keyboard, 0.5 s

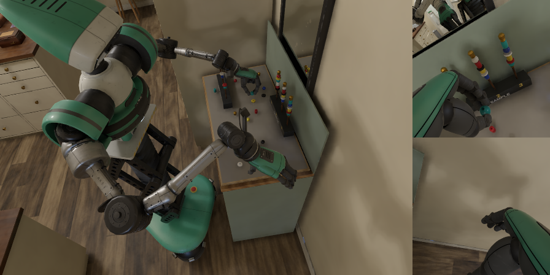R 92 707 391, 0 100 0, 97 0 -23, 96, tips 15 -12 123, 21 106 124, 4 106 125, -13 107 122, -28 104 102. L 91 851 906, 13 98 -16, -98 10 -16, 10, tips 15 -32 124, 23 -57 125, 7 -57 125, -10 -43 56, -22 -42 51. Base. Camera 1865, -11 78 61, 99 14 0

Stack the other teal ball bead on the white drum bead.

L> a46 r36 w98 q3 x10
